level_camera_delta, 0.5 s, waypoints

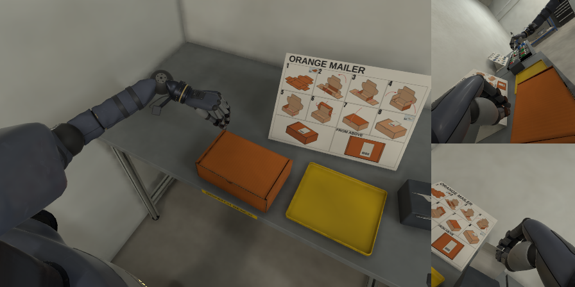R 485 636 304, 14 58 81, 10 -82 57, 0, tips 15 41 124, 21 53 125, 4 52 124, -12 48 121, -27 50 110. L -27 653 601, 47 87 -16, -81 50 30, 0, tips 15 -43 125, 21 -53 126, 4 -51 125, -13 -51 122, -27 -53 109. Base. Camera 1675, -6 78 63, 100 7 0

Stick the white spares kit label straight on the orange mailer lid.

R318483579500513500501t502507498i500494497m500496498r500500501l500500500 L499500500500500500500t501496499i499503499m500501500r500499500l500500500 B500500500
